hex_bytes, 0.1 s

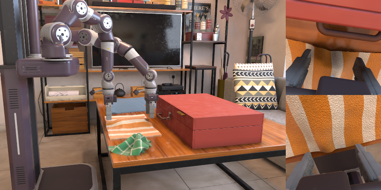R -190 359 1309, 0 100 -1, 17 -1 -98, 80. L 42 359 1354, -1 100 1, 19 1 -98, 80. Base. Camera 423, 0 18 98, 100 0 0

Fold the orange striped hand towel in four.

80680385A800800800262800805862800800800262800800800
